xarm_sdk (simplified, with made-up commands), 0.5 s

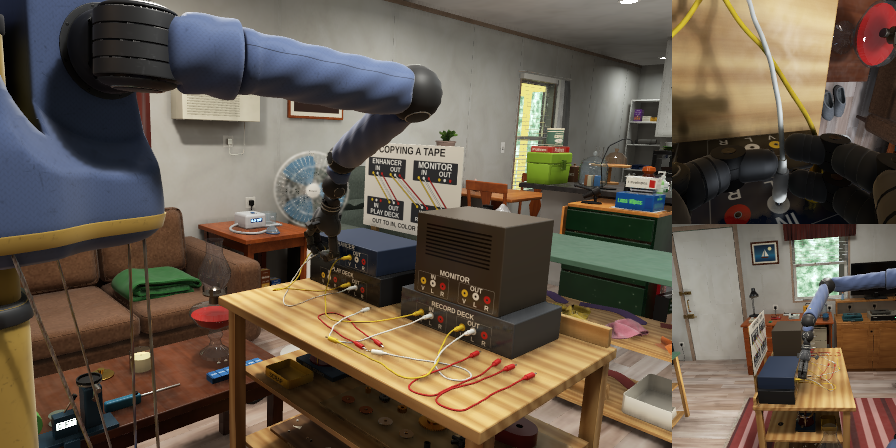R 867 29 917, 22 38 -90, 16 90 41, 6, tips 0 -16 159, 15 9 160, -15 14 160. Base. Camera -413 -1041 1319, 77 61 -18, 62 -78 3
arm.set_servo_cartesian([866.8, 29.3, 917.0, 155.3, 7.7, 166.1])
arm.set_gripper_position(31)
arm.move_thumb(0.0, -16.3, 159.1)
arm.move_index(15.2, 9.4, 160.4)
arm.move_middle(-15.2, 14.3, 160.4)
base.move(0.0, 0.0, 0.0)

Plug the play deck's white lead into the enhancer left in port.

arm.set_servo_cartesian([867.1, 29.0, 916.3, 155.3, 7.7, 166.1])
arm.set_gripper_position(0)
arm.move_thumb(0.0, -8.1, 155.2)
arm.move_index(15.2, 1.9, 157.2)
arm.move_middle(-15.2, 8.1, 157.1)
base.move(-0.1, 0.1, 0.0)
